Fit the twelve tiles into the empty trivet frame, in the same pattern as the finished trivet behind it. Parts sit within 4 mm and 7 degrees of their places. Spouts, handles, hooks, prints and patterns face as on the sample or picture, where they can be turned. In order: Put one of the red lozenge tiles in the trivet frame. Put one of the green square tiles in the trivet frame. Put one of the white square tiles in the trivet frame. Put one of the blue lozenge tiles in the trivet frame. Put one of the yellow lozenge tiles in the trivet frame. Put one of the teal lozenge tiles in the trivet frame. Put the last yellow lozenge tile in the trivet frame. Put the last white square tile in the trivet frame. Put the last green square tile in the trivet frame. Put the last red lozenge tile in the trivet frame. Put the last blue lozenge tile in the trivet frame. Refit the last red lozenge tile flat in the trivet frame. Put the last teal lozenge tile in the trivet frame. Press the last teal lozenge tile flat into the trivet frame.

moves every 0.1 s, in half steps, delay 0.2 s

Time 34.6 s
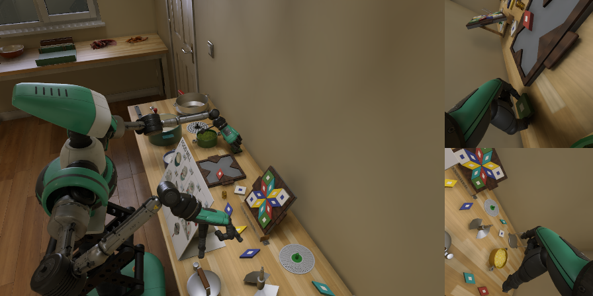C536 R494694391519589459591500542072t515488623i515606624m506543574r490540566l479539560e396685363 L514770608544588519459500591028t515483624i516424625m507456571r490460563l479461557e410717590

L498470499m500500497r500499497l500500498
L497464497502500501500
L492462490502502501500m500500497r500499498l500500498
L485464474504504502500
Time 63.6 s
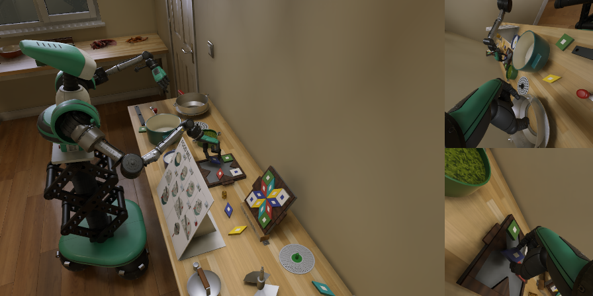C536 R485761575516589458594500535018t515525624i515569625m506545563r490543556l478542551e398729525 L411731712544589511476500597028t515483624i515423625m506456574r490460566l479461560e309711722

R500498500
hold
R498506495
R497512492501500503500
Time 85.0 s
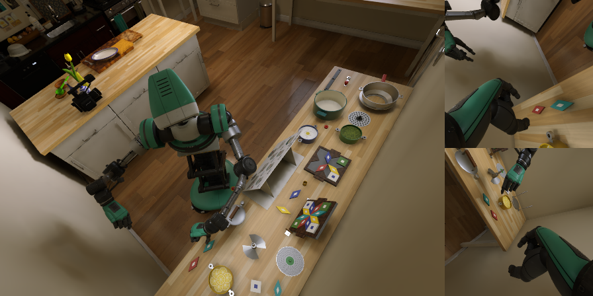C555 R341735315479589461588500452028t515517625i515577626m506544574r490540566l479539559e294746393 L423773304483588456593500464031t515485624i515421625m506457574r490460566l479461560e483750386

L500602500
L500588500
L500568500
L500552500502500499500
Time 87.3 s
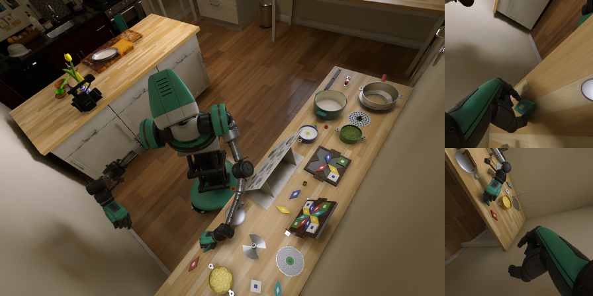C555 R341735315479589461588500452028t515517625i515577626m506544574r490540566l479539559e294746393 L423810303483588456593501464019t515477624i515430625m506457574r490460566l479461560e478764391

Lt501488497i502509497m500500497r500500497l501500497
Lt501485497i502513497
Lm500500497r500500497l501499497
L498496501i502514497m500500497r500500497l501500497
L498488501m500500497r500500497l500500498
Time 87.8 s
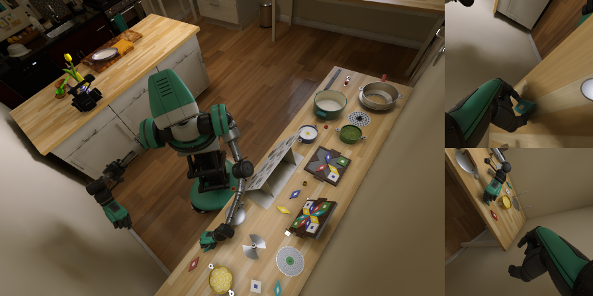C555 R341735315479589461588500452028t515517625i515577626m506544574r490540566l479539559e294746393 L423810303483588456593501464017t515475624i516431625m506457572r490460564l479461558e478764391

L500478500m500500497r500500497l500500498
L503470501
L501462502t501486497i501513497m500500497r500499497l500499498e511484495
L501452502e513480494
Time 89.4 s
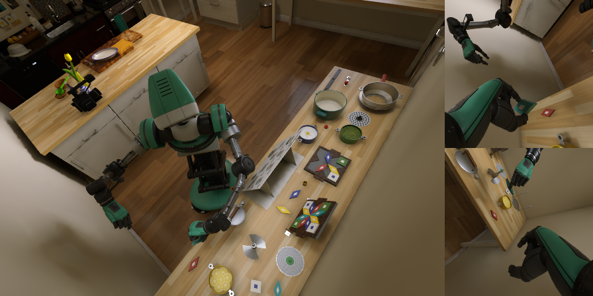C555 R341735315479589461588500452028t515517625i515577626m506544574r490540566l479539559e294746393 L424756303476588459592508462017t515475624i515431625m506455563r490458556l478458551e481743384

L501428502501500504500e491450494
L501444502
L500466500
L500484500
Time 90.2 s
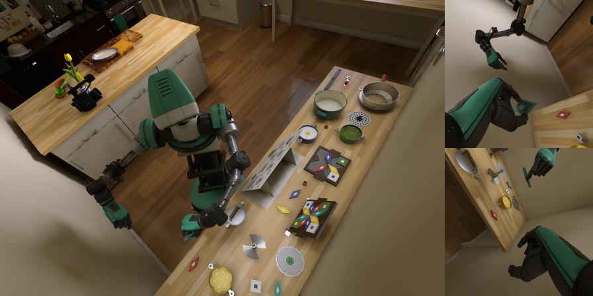C555 R341735315479589461588500452028t515517625i515577626m506544574r490540566l479539559e294746393 L424733303473588460592511462017t515475624i515431625m506455563r490458556l478458551e476728381

B501505510
B503511522
B505518535
B506524546
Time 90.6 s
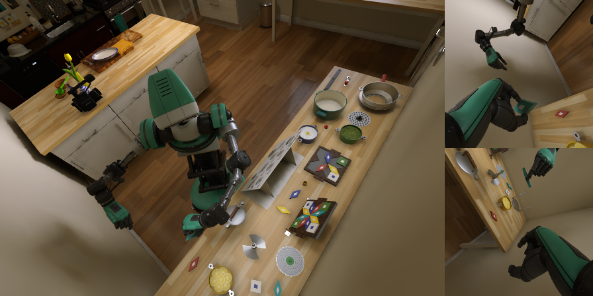C555 R344735314480589460589499454028t515517625i515577626m506544574r490540566l479539559e295746392 L427732304474588460592511463017t515475624i515431625m506455563r490458556l478458551e478728382

B506529556
B506533564
B507537572
B508539577
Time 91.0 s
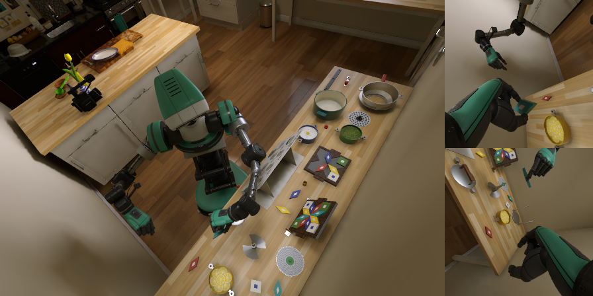C555 R375735306485590458594500467028t515517625i515577626m506544574r490540566l479539559e313746379 L459733307479588457597511477017t515475624i515431625m506455563r490458556l478458551e496728391

B508541581
B508542583
Lt500486497r500499500 B508543583
B508542581
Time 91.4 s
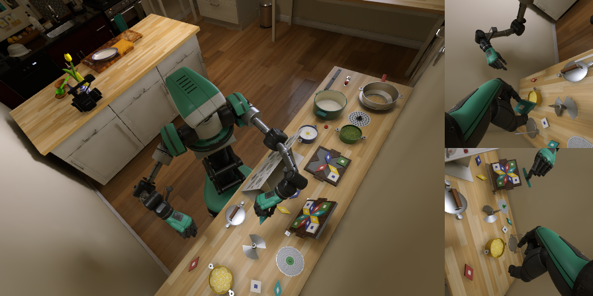C555 R426735303495590456599500488028t515517625i515577626m506544574r490540566l479539559e348746361 L508733323489588453599511498017t515475624i515431625m506455563r490458556l478458551e524728412

B507540577
B507536572
B506532564
B506528555
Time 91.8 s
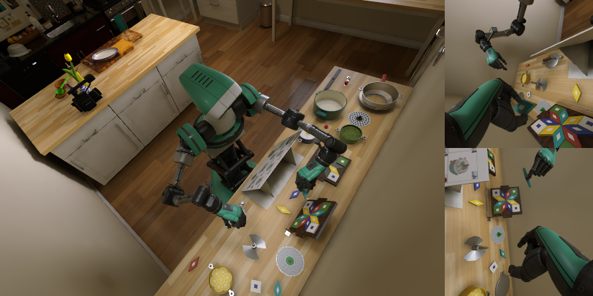C555 R478735313505589456599500511028t515517625i515577626m506544574r490540566l479539559e390746351 L553733350500588452597512521017t515476624i515431625m506455563r490457556l478458551e549728441

B505523545
B504517534
B503511523
hold
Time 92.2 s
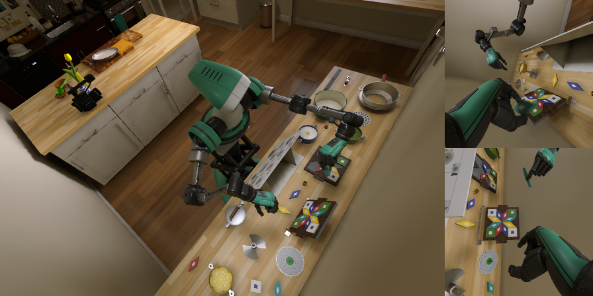C555 R510735325511589457597500526028t515517625i515577626m506544574r490540566l479539559e419746350 L578733373507587452593512535017t515476624i515432625m506455563r490457556l478458551e562728464

hold
hold
hold
hold
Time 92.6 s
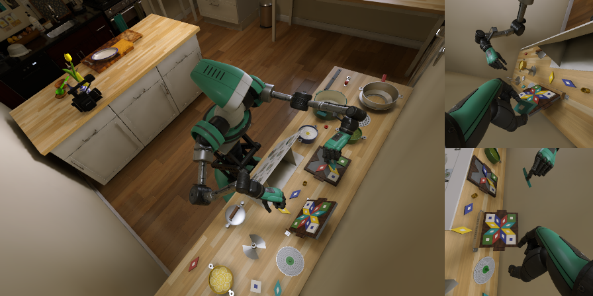C555 R515735328513589457596500528028t515517625i515577626m506544574r490540566l479539559e427746350 L582733378509588452592512538017t515476624i515432625m506455563r490457556l478458551e564728470

hold
L508502509500496500500
L513506515500490500500
L521514527500482500500
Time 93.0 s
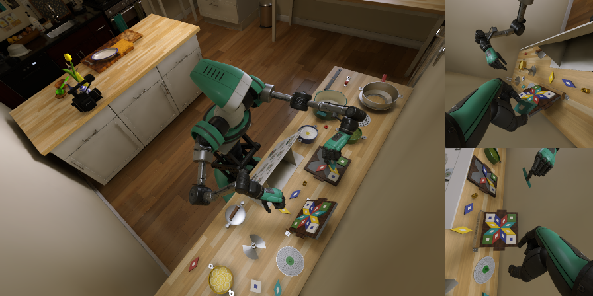C555 R515735328513589457596500528028t515517625i515577626m506544574r490540566l479539559e427746350 L582733378509588452592511538017t515476624i515432625m506455563r490457556l478458551e564728470

L529524536500476500500
L539536546500470500500
L543546553500466500500
L544556555500462500500
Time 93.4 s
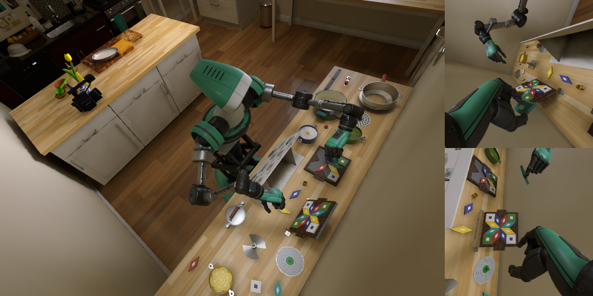C555 R515735327513589457596500528028t515517625i515577626m506544574r490540566l479539559e427746350 L587736383515588454586511550017t515476624i515432625m506455563r490457556l478458551e568733477

L542560551500460500500
L540566548501460502500
L540568545501460502500
L538574542500460500500e497536574
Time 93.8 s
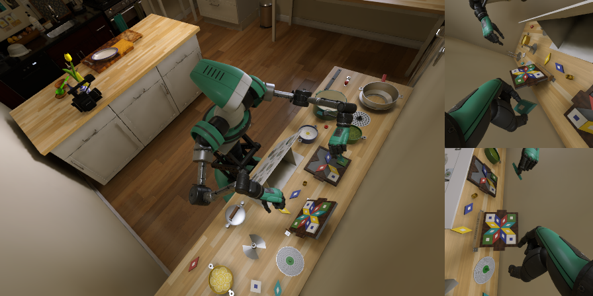C555 R515735328513589457596500528028t515517625i515577626m506544574r490540566l479539559e427746350 L597748394527588460569511571017t515476624i515432625m506455563r490457556l478458551e571745493

L533576538500460500500
L529580536500460500500
L527582530500460500500
L524586525500460500500
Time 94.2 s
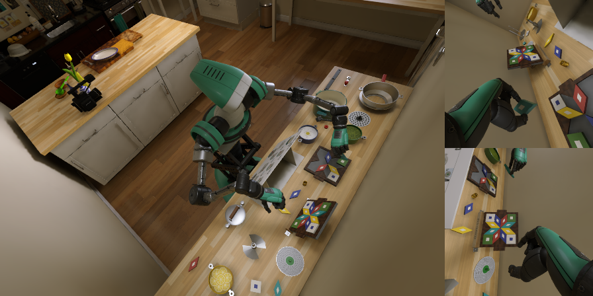C555 R515735328513589457596500528028t515517625i515577626m506544574r490540566l479539559e427746350 L604764403536588469546511588017t515476624i515432625m506455563r490457556l478458551e571753507

L520588523500460500500
L515590519502460499500
L512588514502460499500
L510580508499464498500
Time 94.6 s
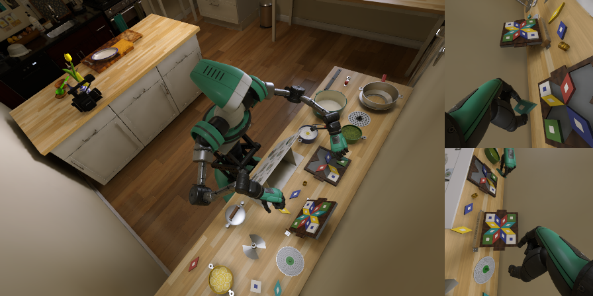C555 R515735327513589457596500528028t515517625i515577626m506544574r490540566l479539559e427746350 L609782409543588481520511597017t515476624i515432625m506455563r490457556l478458551e567759517

L505572504499468498500
L503556501500474500500
L500542500500482500500
L500522500500490500500
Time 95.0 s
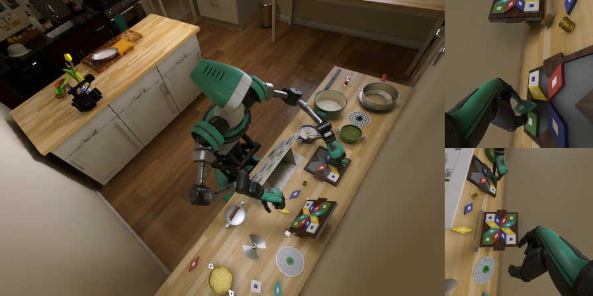C555 R515735328513589457596500528028t515517625i515577626m506544574r490540566l479539559e427746350 L611798411547588492495511599017t515476624i515432625m506455563r490457556l478458551e564766518

hold
hold
hold
L498504497500498500500
L495510496
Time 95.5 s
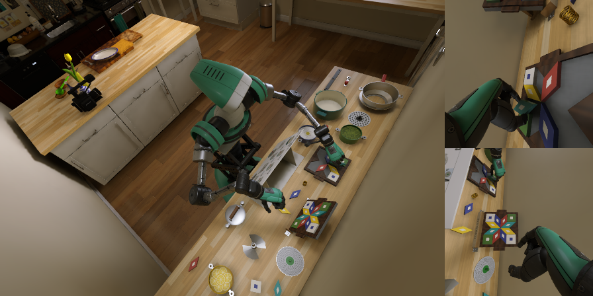C555 R515735328513589457596500528028t515517625i515577626m506544574r490540566l479539559e427746350 L611802411547588495489511599017t515476624i515432625m506455563r490457556l478458551e562769517

L495516496
L499518498
L500516500
L500512500
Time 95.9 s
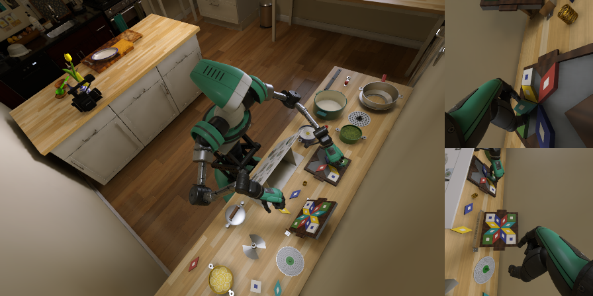C555 R515735327513589457596500528028t515517625i515577626m506544574r490540566l479539559e427746350 L611804410547588496488511599017t515476624i515432625m506455563r490457556l478458551e562770517

L500506500
L502504499t501489497i502509498
Lt500496499i500503499
Lt500501500i500499500
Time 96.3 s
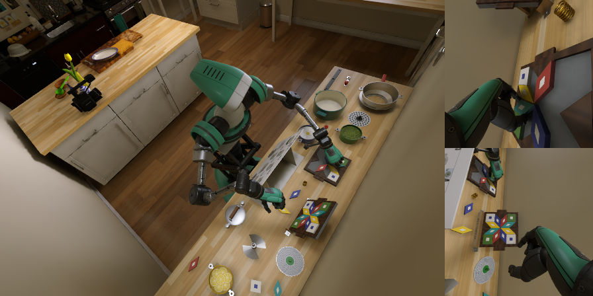C555 R515735327513589457596500528028t515517625i515577626m506544574r490540566l479539559e427746350 L611807410547588496488511599017t515476624i515431625m506455563r490457556l478458551e561771516

Lt500502500
Lt500502500i500499500
Lt500502500i500498500
Lt500503500i500496500
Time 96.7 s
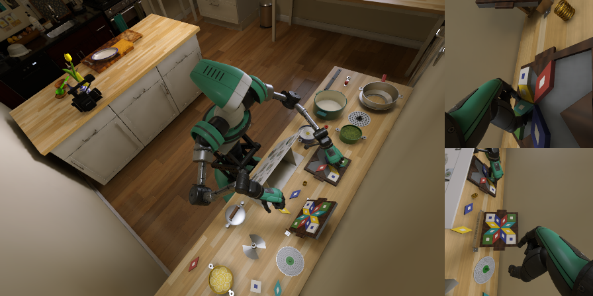C555 R515735328513589457596500528028t515517625i515577626m506544574r490540566l479539559e427746350 L611807410547588496488511599020t514478624i515430625m506455563r490457556l478458551e561771516

Lt500503500i500498500m500501503r500501502l500501502
Li500499500m500500506r500503504l500501503
Lt501501500i500499500m500500506r500502506l501502506
L498498501m500500506r500500504l500501504
R502500503501496502500 L498490501m500501505r500500503l500500502
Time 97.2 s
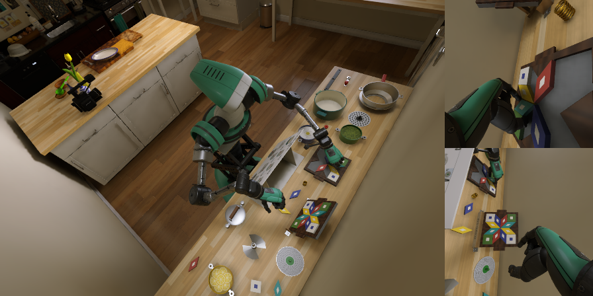C555 R515735328513589457596500528028t515517625i515577626m506544574r490540566l479539559e427746350 L611807410547588496488511599024t514481624i515426625m506456566r490458558l478459553e561771516

R504498509503492501500 L500480500m500500504r500500502l500500502
R510498518506486501500 L500472500r500500502
R515500522507480503500 L500466500t500503500i500497500m500500501r500500502
R518508527511474505500 L501458504503502501500t500509500i500491500r500500502l501500501
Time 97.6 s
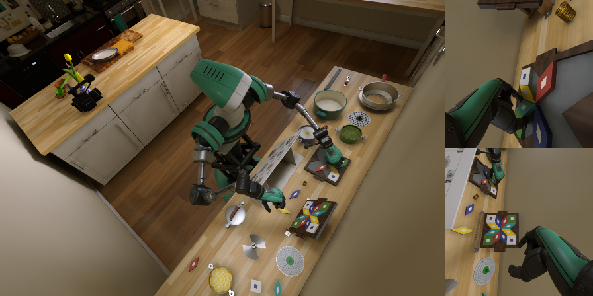C555 R516735328513590458595500531028t515517625i515577626m506544574r490540566l479539559e427746350 L611805410547588496488511599025t515481624i515425625m506457573r490459563l478460557e561770516

R520516530512470507500 L502452511t500509500i500491500
R519524528512466507500 L505442525503504501500
R518530527513464508500 L508438540504506502500l500501501
R515536526513464508500 L511434560504508502500
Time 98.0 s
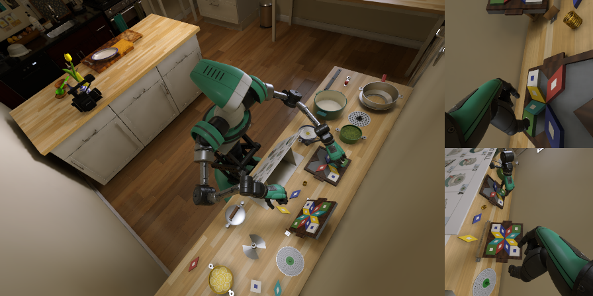C555 R519736334517593467588500547028t515517625i515577626m506544574r490540566l479539559e432747350 L611797411547588496489510599035t515488624i515418625m506457574r490459565l479460559e563767516

R516538523511464509500 L514438575506508501500
R515542522511464509500 L518446587506508501500
R513540520511464512500 L521452592506508501500
R511544517511466512500 L522458596506508501500
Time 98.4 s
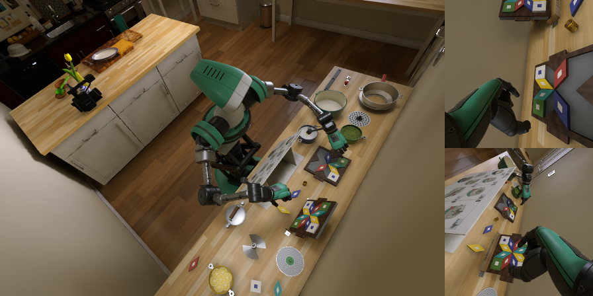C555 R523744339519596480574500568028t515517625i515577626m506544574r490540566l479539559e438749351 L613784422546589496494507600039t515490624i515416625m506457574r490459566l478461559e565761525

R512544514508466512500e527494504 L522462596506510501500
R511546512508464512500e523486502 L522470596506508501500
R509544510506464513500e524480500 L522472594504508502500
R509548510507464514500e530484502 L518480584504508502500
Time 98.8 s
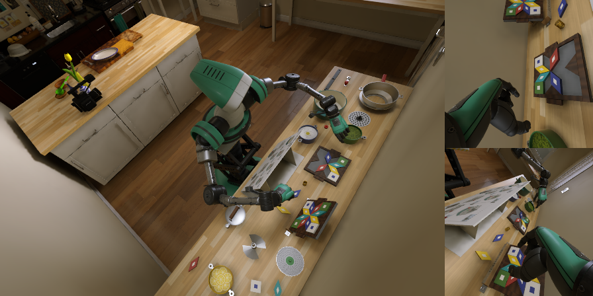C555 R525753344514599491554500584028t515517625i515577626m506544574r490540566l479539559e445750352 L618775441546589497500504600039t515490624i515416625m506457574r490459566l478461559e563751541

R508546509505466514500e530482502 L518486573503506501500
R507550507505466514500e534484504 L514494556504504499500
R507554507502466513500e533484506 L511494541
R506574508501476509500e514492503 L505498521
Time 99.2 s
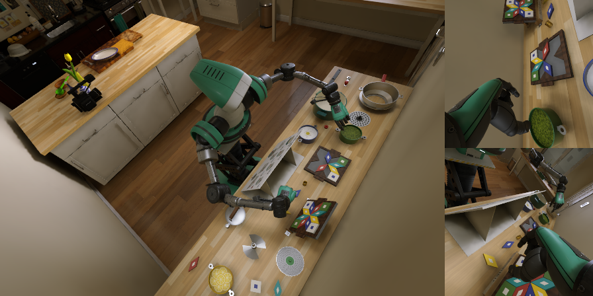C555 R527763346506600499531499595028t515517625i515577626m506544574r490540566l479539559e450746352 L622771458545589496505502600039t515490624i515416625m506457574r490459566l478461559e558741553

R506594508501490504500e496508501
R503606505e489526502 L498500501
R502606503500500500500e493536507
R501596502e496534508 L500498500
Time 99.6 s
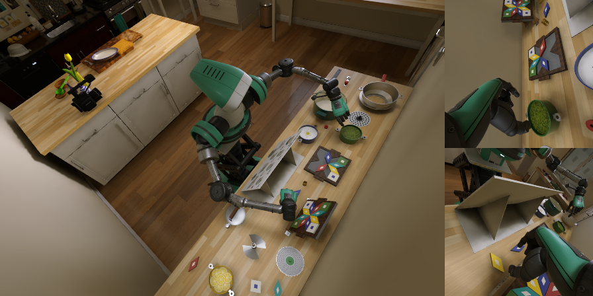C555 R528777348500600500515500599028t515517625i515577626m506544574r490540566l479539559e453745353 L623771464545589497506500600039t515490624i515416625m506457574r490459566l478461559e556737556

R499582503
R499564503
R500546500 L500498500500502500500
R500526500
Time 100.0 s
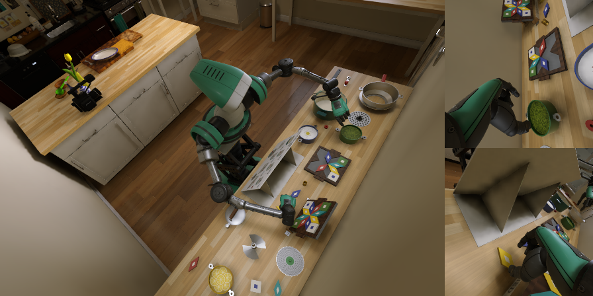C555 R528798348499600501515500599028t515517625i515577626m506544574r490540566l479539559e453752354 L623771464545589497506500600039t515490624i515416625m506457574r490459566l478461559e556737556

hold
hold
hold
hold
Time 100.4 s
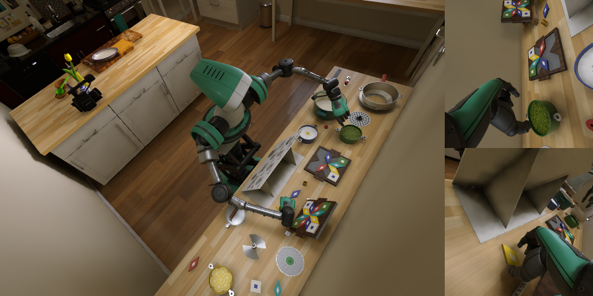C555 R528804349500600500515500599028t515517625i515577626m506544574r490540566l479539559e453754355 L623770464545589497507500600039t515490624i515416625m506457574r490459566l478461559e556737556

hold
R499498498
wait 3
R500508500
R502516499500502500500
R503522501
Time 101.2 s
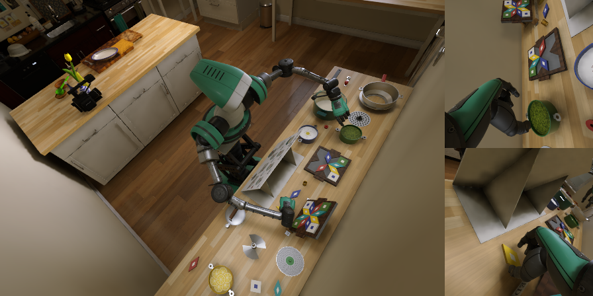C555 R528804348500600500515500599028t515517625i515577626m506544574r490540566l479539559e453754355 L623771464545589497507500600039t515490624i515416625m506457574r490459566l478461559e556737556

R503522501t500501500i500499500
R500518500t501506499i501494499
R500512500t500502500i500498500
Rt500504499i500496499
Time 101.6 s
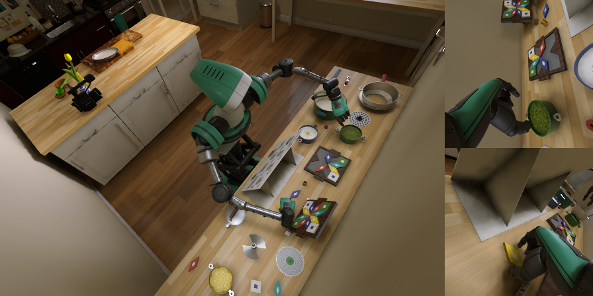C555 R528808348500600501516500599028t515517625i515577626m506544574r490540566l479539559e453756356 L623771464545589497507500600039t515490624i515416625m506457574r490459566l478461559e556737556

Rt500499500i500501500
Ri500501500
Rt500503501i500497501
Ri500491500
Rt500504500i500495500
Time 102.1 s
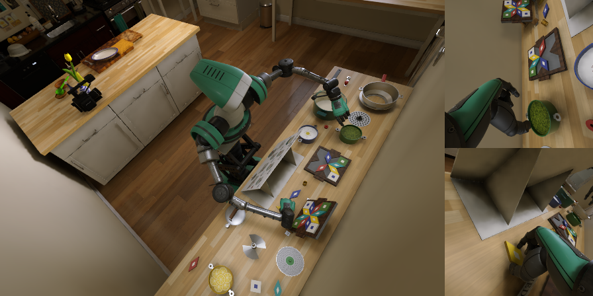C555 R528809348500600500516500599023t515521624i515574625m506544574r490540566l479539559e454756356 L623771464545589497507500600039t515490624i515416625m506457574r490459566l478461559e556737556

Rt500501500i500499500
Rt500507499i500495499r500500499
Rt500512497i501489497m500500497r500500497l500501498
Rt501516496i502485496l501500497
Rm500500497r500500497l501500497
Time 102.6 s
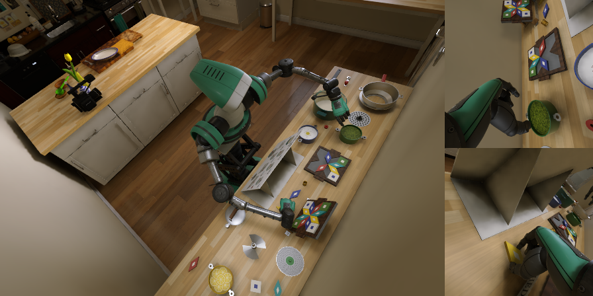C555 R528809348500600500516500599018t515524625i515569626m506544574r490540565l479539559e454756356 L623771464545589497507500600039t515490624i515416625m506457574r490459566l478461559e556737556

R498496501i502485496m500500497r500500497l501500497
R498488501m500500497r500500497
R500478500m500500497r500500497l500500498
R500470500m500500497r500500497l500500498
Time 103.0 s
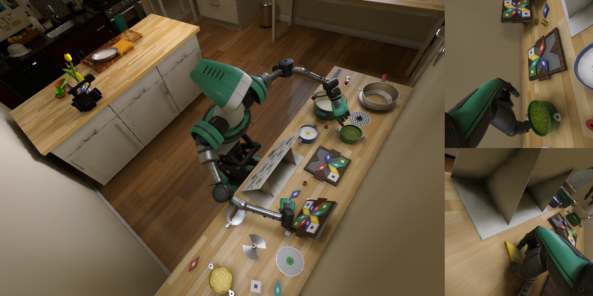C555 R528809348500600500516500599017t515525624i515569625m507544569r490540561l479539555e453756356 L623771464545589497507500600039t515490624i515416625m506457574r490459566l478461559e556737556

R500472500
Rm500500497r500501498l500501498
hold
hold
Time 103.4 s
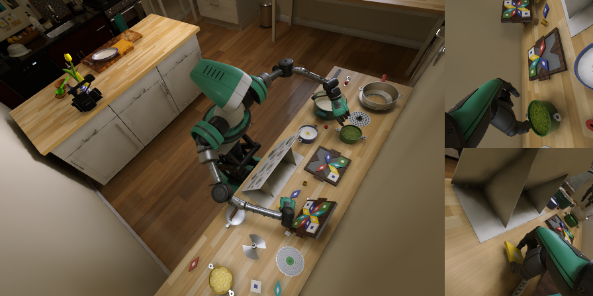C555 R528804348500600500516500599017t515525624i515569625m507544566r491540558l479539553e453755355 L623771464545589497507500600039t515490624i515416625m506457574r490459566l478461559e556737556

Rm500501498r499501499l500501499
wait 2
Rr500502499l500501500e504512507
Re508524512
Re510528515
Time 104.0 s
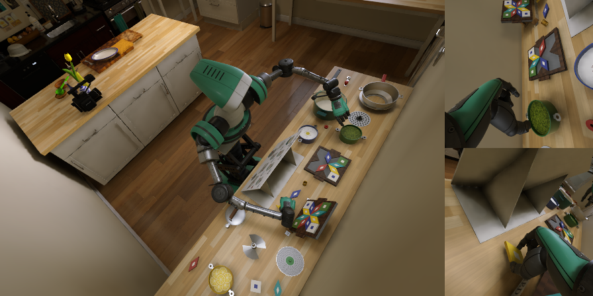C555 R528804348500600500516500599017t515525624i515569625m507545563r490541557l478541551e453755355 L623771464545589497507500600039t515490624i515416625m506457574r490459566l478461559e556737556

Re509526513
hold
hold
hold
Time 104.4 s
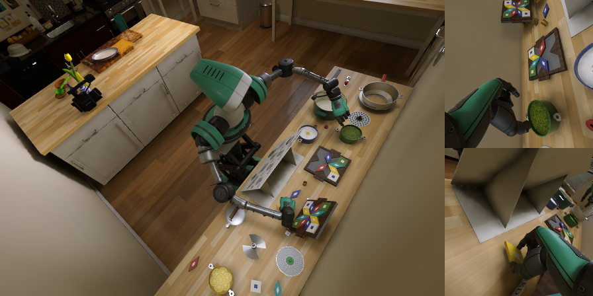C555 R528804348500600501516499599017t515525624i515569625m507545563r490543556l478542551e454760358 L623771464545589497507500600039t515490624i515416625m506457574r490459566l478461559e556737556

R500498500
hold
R500498500
R500486500
R500472500
R498450501
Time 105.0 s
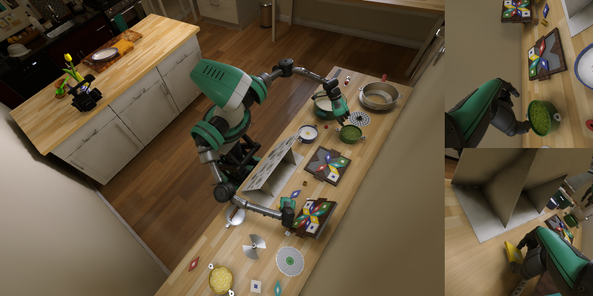C555 R528804348500600500516500599017t515525624i515569625m507545563r490543556l478542551e455760358 L623771464545589497507500600039t515490624i515416625m506457574r490459566l478461559e556737556

R498432501
R500418500e502462484
R500418500e499452481
R500430500e499456484
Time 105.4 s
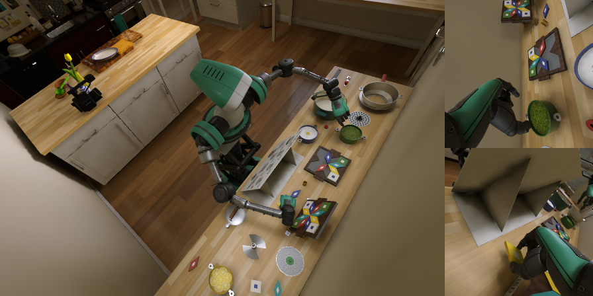C555 R528795348500600500516500599017t515525624i515569625m507545563r490543556l478542551e455758357 L623771464545589497507500600039t515490624i515416625m506457574r490459566l478461559e556737556

R498450501e501470490
R500472500
hold
hold
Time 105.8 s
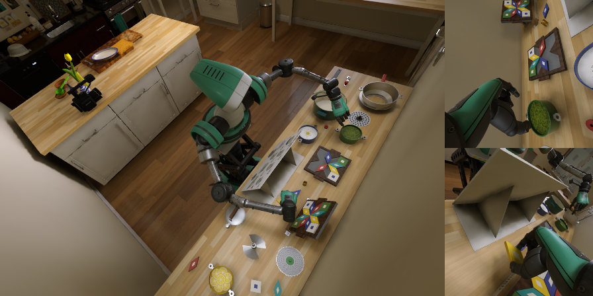C555 R528781348500600500516500599017t515525624i515569625m507545563r490543556l478542551e454749354 L623771464545589497507500600039t515490624i515416625m506457574r490459566l478461559e556737556

hold
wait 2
R499500498500504500500
R493502490500514500500
R484504477500532500500
